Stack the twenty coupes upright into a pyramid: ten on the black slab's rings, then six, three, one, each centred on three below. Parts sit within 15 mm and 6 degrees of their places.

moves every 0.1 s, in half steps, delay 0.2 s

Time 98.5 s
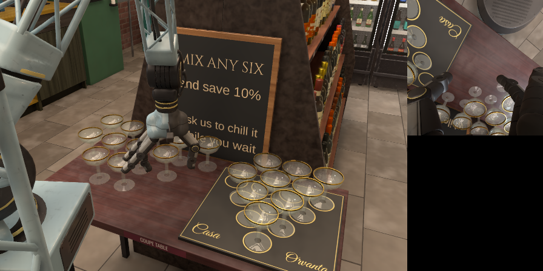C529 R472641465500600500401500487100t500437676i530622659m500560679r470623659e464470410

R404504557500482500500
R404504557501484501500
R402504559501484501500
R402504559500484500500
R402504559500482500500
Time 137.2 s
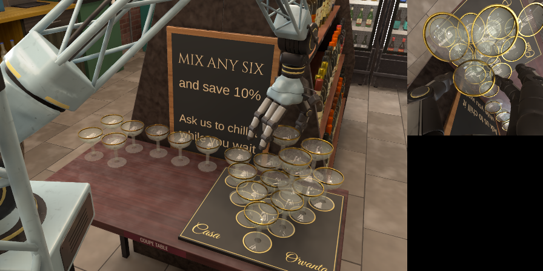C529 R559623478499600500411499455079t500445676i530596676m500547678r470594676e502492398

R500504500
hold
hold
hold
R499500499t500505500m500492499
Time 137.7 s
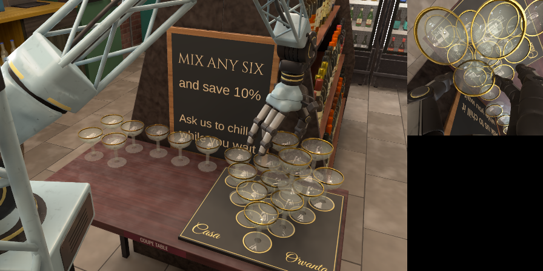C529 R559627478499600500411499455079t500445676i530596676m500547678r470594676e503494399

Rt500499500m500499500
Rm500501500
hold
Rt500499500m500501500
Rm500501500
Rt500494501i500502499m500505500r500502499
Rt500487501i500515492m500508500r500515492
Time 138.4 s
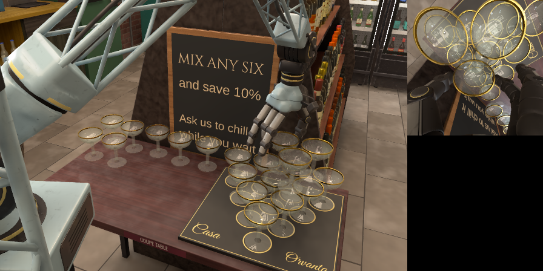C529 R559627477499600500411499455083t500443676i530596676m500549678r470594676e503494399

Rt500485500i500517490m500511500r500517491
Rt500489499i500516490m500510500r500516490
R500496500i500518487m500505500r500519486
R500484500t500501499m500501500
R497466500t500506499
R491442502t500503500m500498500
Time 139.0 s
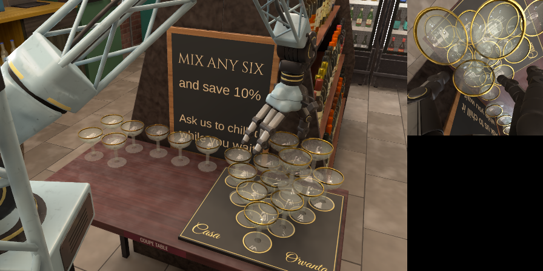C529 R559627477499600500411499455110t500428677i530616664m500562678r470615664e503493399

R480426507t500503500i500499501m500493500r500499501
R451444517500502500500t500501500i500501499m500500499r500501500
R422472530t500505500m500502500
R402496537i500501499
R399506537500502500500
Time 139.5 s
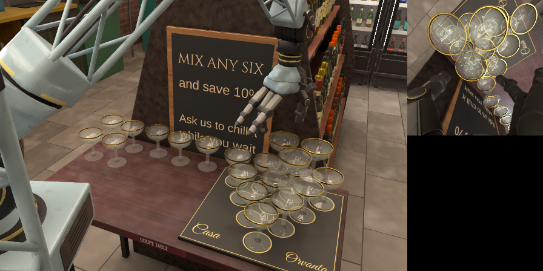C529 R554614479499600500410500456102t500432676i530624658m500557678r470624657e497486397

R398516536
R399522537500502500500
R400526539
R400526536499502501500
R400526536
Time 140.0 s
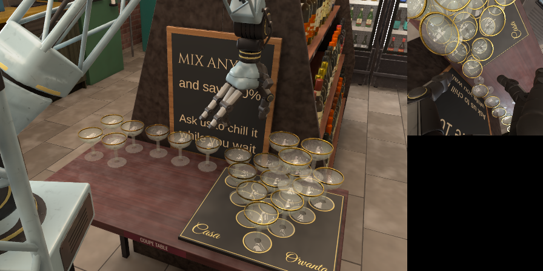C529 R528616489500600500410500457102t500436676i530625657m500561678r470624658e486480403

R400526536501502501500
R402526537
R402526537500502500500
R400526536500502500500
R399526537
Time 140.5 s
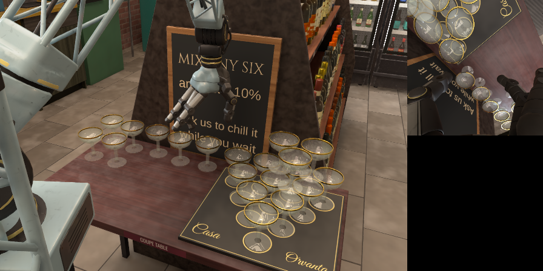C529 R502623498500600500409500459102t500436676i530625657m500561678r470624658e478479413

R400526536501502501500
R400526536
R400526536500502500500
R399526537500502500500
R400526539500502500500
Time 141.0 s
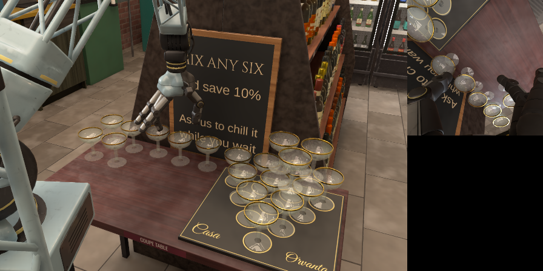C529 R479629507500600500408500460102t500436676i530625657m500561678r470624658e468481424

R402526537
R400526536501502501500
R400526536
R400524536500502500500
R400526536
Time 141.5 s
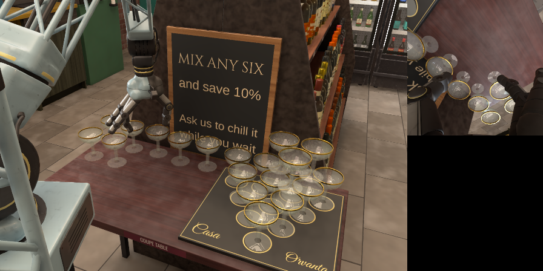C529 R450637518500600500407500462102t500436676i530625657m500561678r470624658e456485437

R403526536
R411528532501502501500
R432522526
R457518515
R481510506
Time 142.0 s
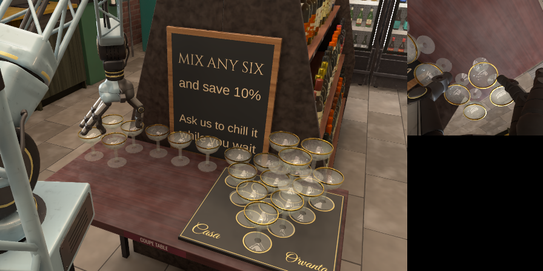C529 R425644527500600499407500464102t500436676i530625657m500561678r470624658e443492448

hold
hold
hold
hold
hold
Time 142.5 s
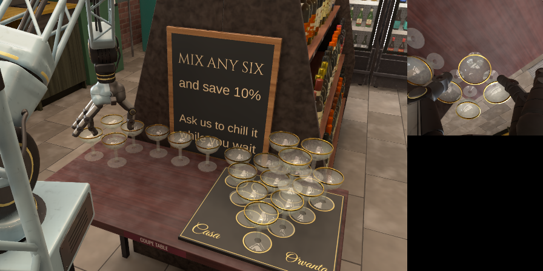C529 R420646529500600500407500464102t500436676i530625657m500561678r470624658e440494451

hold
R503500500
hold
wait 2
R500526497t500501500m500499500
R499550496m500497500r500501499
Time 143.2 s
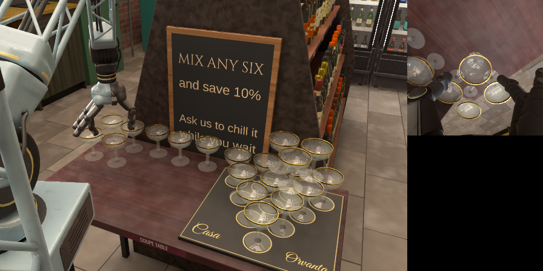C529 R420646529500600500407500464102t500436676i530625657m500561678r470624658e440494451

R500558497t500505500i500496503m500492500r500499501
R500542500t500502500i500501500m500499500r500501499
R500522500t500504500i500499501m500495500r500501499
Rt500500499i500502498m500503500r500502498
R500500500
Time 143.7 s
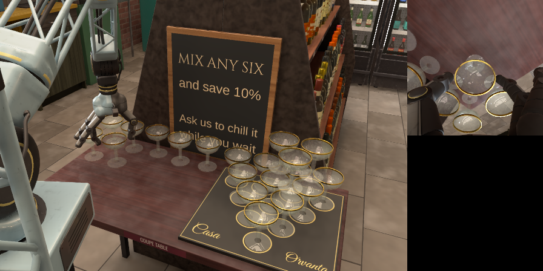C529 R420657528500600500407500464095t500439676i530623658m500557678r470623659e440499455

Rt500499500
Rt500501500m500498500
Rt500505500m500494500
Rt500509500m500490500
Rt500511500m500495500
Rm500495500
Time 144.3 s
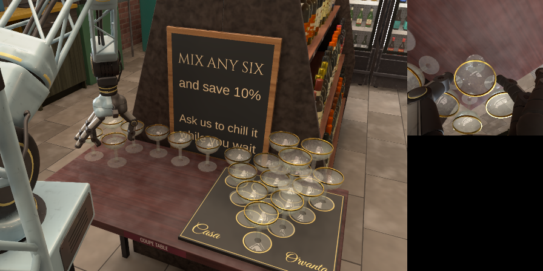C529 R420657528500600500407500464093t500440676i530624657m500556678r470623659e440500455

Rt500499500m500499500
Rt500502500i500498502m500491499r500501499
Rt500507499i500496504m500484498r500497502
Rt500511499i500493506m500480497r500493506
R500496500i500492506m500482498r500492506
R501482499t500512499i500492506m500481498r500494505
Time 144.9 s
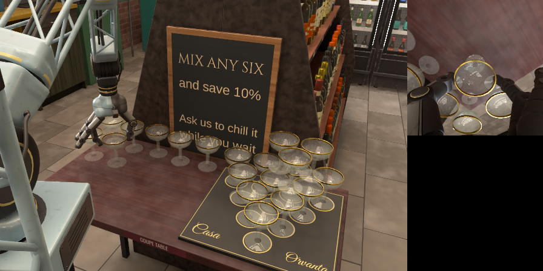C529 R420657528500600500407500464081t500446676i530624657m500550678r470622660e440500455

R504464496i500492506m500482498r500495504
R525448486501504499500i500492505r500494504
R551440473500512500500i500492505m500483498r500496502
R577448460500524500500t500511499i500492505
R590460451500532500500i500492505
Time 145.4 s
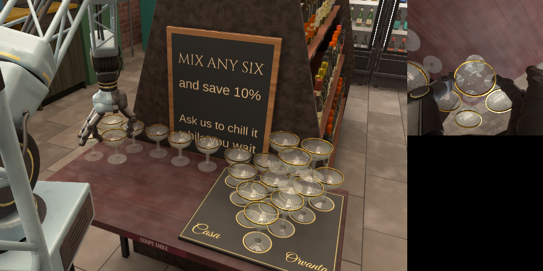C529 R421653528500600500407500464079t500447676i530612667m500549678r470611668e441496452

R595468447500536500500i500492505
R596468448499538501500i500492504
R599468448499540501500
R596468448500540500500
R593468448499538499500i500498501
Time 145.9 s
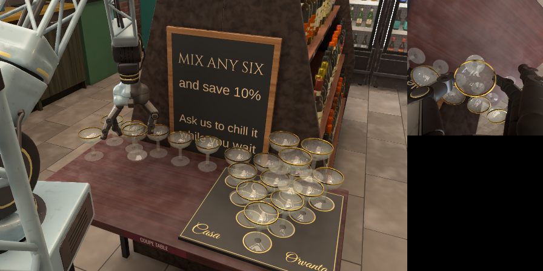C529 R444641515500600501400500492079t500447675i530599675m500549678r470602674e449484439

R595466450499538499500
R596468448499538501500
R598468447500538500500
R596468448500538500500
R593468448499538499500
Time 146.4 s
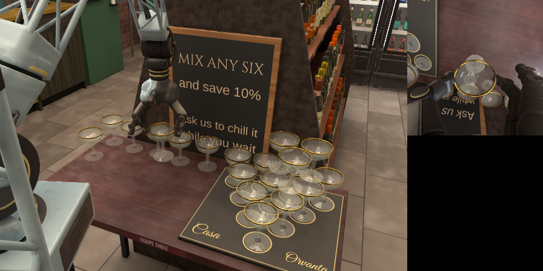C529 R469633502500600500404500527079t500447675i530595676m500549678r470602674e456476426

R596468448499540499500
R596468448500540500500
R596468448500538500500
R596468448500538500500
R593472448499538499500
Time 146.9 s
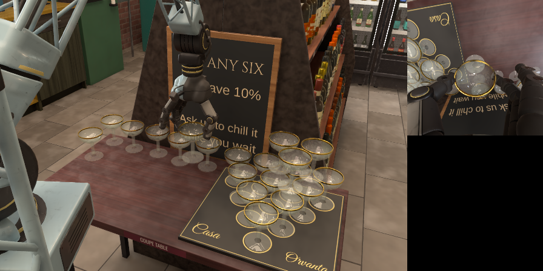C529 R494625488500600501420500559079t500447675i530595676m500549678r470602674e461471415

R593478448499538499500
R596482448500538500500
R596484448500538500500
R596488448500534500500
R589490452500528500500
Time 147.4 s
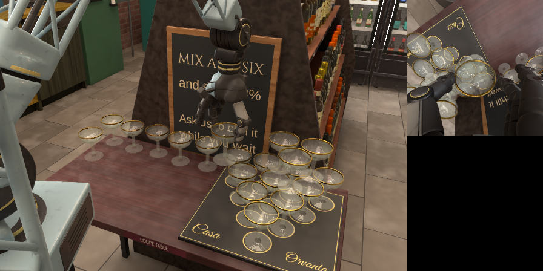C529 R519619475500600501445500583079t500447675i530595676m500549678r470602674e467470408

R570496461499516499500
R545500473499506499500
R520502490
hold
hold
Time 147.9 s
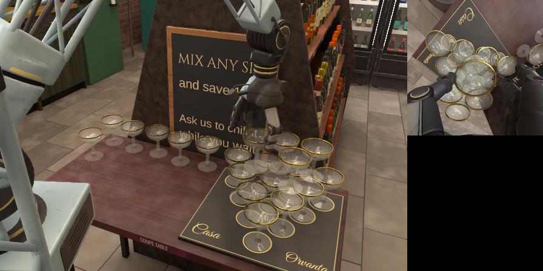C529 R539618464500600500463500593079t500447675i530595676m500549678r470602674e474472404

hold
hold
hold
R500514497
R499528496501500501500
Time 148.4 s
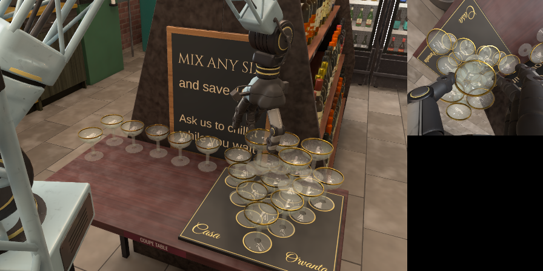C529 R540618463500600500463500593079t500447675i530595676m500549678r470602674e475472404

R499538496
R501532499
R500522500
R500514500
hold
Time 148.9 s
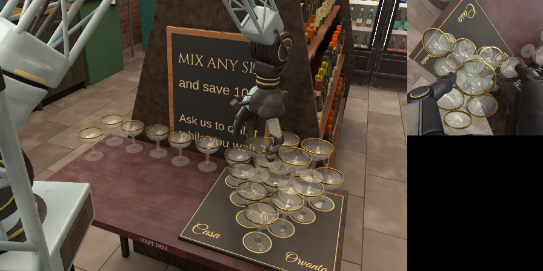C529 R540625463500600501463499593079t500447675i530595676m500549678r470602674e478475406

hold
hold
hold
R500500500t500508500m500487499r500505497
R500500500500502500500t500503500m500496500r500502499
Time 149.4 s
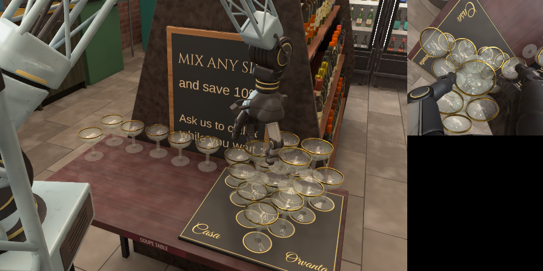C529 R540627463500600501463499593079t500447675i530595676m500549678r470602674e479476407

Rt500499500m500501500r500501500
R499498499500500500500
Rt500499500
Rt500499500m500500499r500498501
Rt500497500i500505497m500503500r500503499
Rt500492500i500513493m500507500r500510493
